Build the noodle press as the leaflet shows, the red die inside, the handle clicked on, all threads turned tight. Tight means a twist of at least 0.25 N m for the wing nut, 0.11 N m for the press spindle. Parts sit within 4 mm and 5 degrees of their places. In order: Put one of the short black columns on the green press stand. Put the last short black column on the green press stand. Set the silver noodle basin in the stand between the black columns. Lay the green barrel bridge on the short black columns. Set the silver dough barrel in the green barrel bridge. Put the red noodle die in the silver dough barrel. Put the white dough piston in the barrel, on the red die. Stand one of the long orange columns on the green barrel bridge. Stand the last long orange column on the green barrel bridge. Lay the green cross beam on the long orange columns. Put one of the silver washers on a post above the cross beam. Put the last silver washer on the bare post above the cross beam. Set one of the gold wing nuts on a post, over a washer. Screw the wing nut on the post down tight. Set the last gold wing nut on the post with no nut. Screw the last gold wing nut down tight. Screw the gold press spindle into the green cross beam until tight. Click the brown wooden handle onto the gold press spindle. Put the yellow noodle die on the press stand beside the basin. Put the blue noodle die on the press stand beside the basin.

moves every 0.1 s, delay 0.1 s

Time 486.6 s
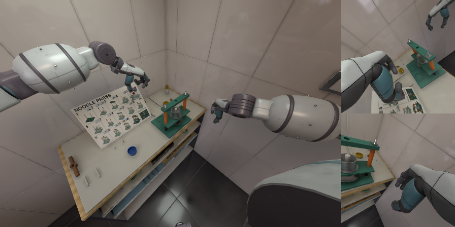C545 R568625364499600506517494598049t521523653i534592654m510592655e664558277 L450594393499600503426501432018t524469634i526415635m509446593e359548287 E485546

R502498484494501498500 L444495488498481499500e472493464
L447494489498482499500e476493466
L458497491499485499500
R501500501499500500500 L470497493500490500500
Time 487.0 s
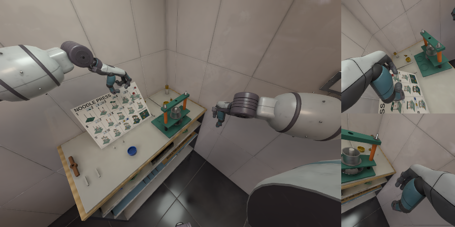C545 R568624360500600501518499598049t521523653i534592654m510592655e665556276 L429592389500600501445501416018t524469634i526415635m509446593e349546274 E485546

L485498497499495500500
L494500499499498501500
hold
hold
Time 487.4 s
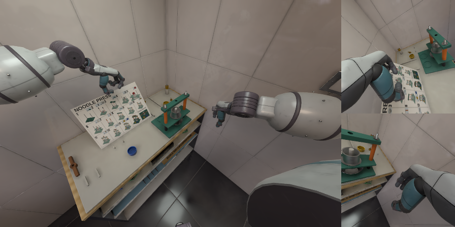C545 R569624360500600501518499598049t521523653i534592654m510592655e665556276 L425592388500600500450500414018t524469634i526415635m509446593e347545271 E485546

L501500500500500500500
R499500499 L500500500 B507497496
B520490488
B535482478
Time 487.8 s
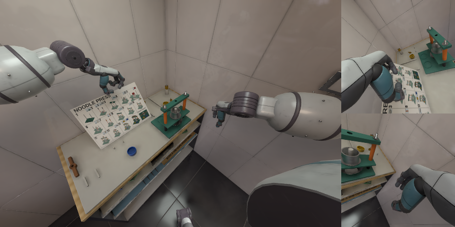C545 R569624361500600501518499598049t521523653i534592654m510592655e665556279 L425591389500600501450501414018t524469634i526415635m509446593e348546273 E485546

B545476472
Lt500499500 B550473469
B549474470
B541479474
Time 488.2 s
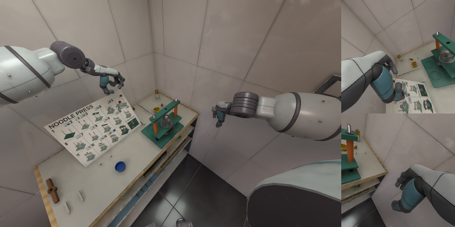C546 R568625359500600500518500598049t521523653i534592654m510592655e664556274 L425592387500600500450500414017t524468634i526415635m509446593e347545269 E485546

B528486482
B512494492
hold
hold
